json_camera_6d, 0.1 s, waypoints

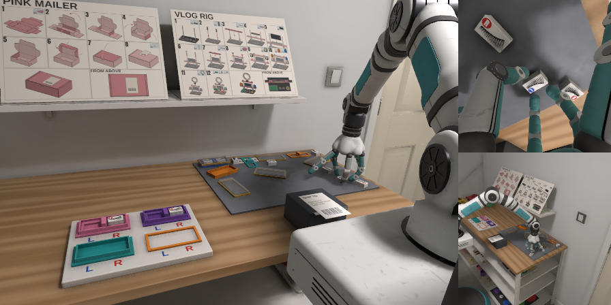R 401 80 1069, -5 94 34, 38 33 -86, 37, tips 0 -27 147, 113 -36 129, 16 21 147, -15 22 147, -112 -36 129. Base. Camera 453, 4 -94 -34
{"arm": {"position": [0.401, 0.080, 1.069], "rotation": [0.925, -0.086, 0.369, 0.376, 0.333, -0.865], "gripper": 0.037, "thumb": [0.000, -0.027, 0.147], "index": [0.113, -0.036, 0.129], "middle": [0.016, 0.021, 0.147], "ring": [-0.015, 0.022, 0.147], "little": [-0.112, -0.036, 0.129]}, "base": [0.000, 0.000, 0.000]}

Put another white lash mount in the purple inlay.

{"arm": {"position": [0.401, 0.083, 1.070], "rotation": [0.921, -0.092, 0.379, 0.387, 0.326, -0.863], "gripper": 0.038, "thumb": [0.000, -0.026, 0.147], "index": [0.113, -0.037, 0.129], "middle": [0.015, 0.021, 0.147], "ring": [-0.016, 0.022, 0.147], "little": [-0.112, -0.036, 0.130]}, "base": [0.000, 0.000, 0.000]}
